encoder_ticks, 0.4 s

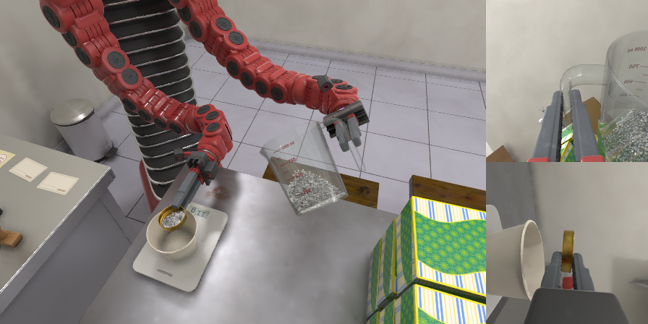R joints -34 12 -5 18 -96 -27 -7, 701 -81 149, 73 -68 2, -13 -12 98, 13. L joints 25 21 -1 11 104 -20 60, 838 222 337, 74 -57 34, -34 -77 -54, 9. Torso joints 546. Camera 1099 -82 695, -62 25 -74, 41 91 -4
1666,2182,1994,2253,955,1745,1966,13,2333,2282,2039,2171,3232,1826,2732,9,546

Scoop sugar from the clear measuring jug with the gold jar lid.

1664,2185,1994,2261,1005,1739,2357,0,2333,2281,2038,2171,3234,1826,2733,0,546
